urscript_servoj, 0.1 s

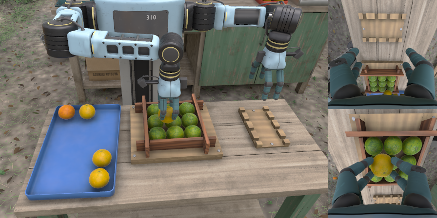R joints 100 3 -92 85 -80 90 81, 416 72 138, -1 -1 -100, -100 -1 1, 35, tips 19 -26 130, 19 25 130, -19 26 131, -19 -27 130. L joints 98 86 -78 115 -81 108 31, 380 389 200, 0 0 -100, 100 1 0, 100, tips 19 58 131, 19 -58 131, -19 -58 131, -19 58 131. Torso joints 643. Base. Camera 1055 -17 692, -76 9 -65, 10 99 3
servoj([1.7396, 0.0607, -1.6024, 1.4817, -1.3968, 1.5730, 1.4102]) # right
rq_move(175) # right
set_thumb([0.019, -0.026, 0.130]) # right
set_index([0.019, 0.025, 0.130]) # right
set_middle([-0.019, 0.026, 0.131]) # right
set_ring([-0.019, -0.027, 0.130]) # right
servoj([1.7174, 1.5039, -1.3640, 2.0063, -1.4101, 1.8880, 0.5341]) # left
rq_move(28) # left
set_thumb([0.019, 0.058, 0.131]) # left
set_index([0.019, -0.058, 0.131]) # left
set_middle([-0.019, -0.058, 0.131]) # left
set_ring([-0.019, 0.058, 0.131]) # left
set_torso([0.643])
set_base([0.000, 0.000, 0.0000])

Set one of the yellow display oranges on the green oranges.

servoj([1.7330, -0.1250, -1.6013, 1.2942, -1.4029, 1.5641, 1.4094]) # right
rq_move(209) # right
set_thumb([0.019, -0.020, 0.129]) # right
set_index([0.019, 0.014, 0.128]) # right
set_middle([-0.019, 0.014, 0.128]) # right
set_ring([-0.019, -0.015, 0.128]) # right
servoj([1.7177, 1.5034, -1.3638, 2.0071, -1.4087, 1.8877, 0.5356]) # left
set_thumb([0.019, 0.057, 0.131]) # left
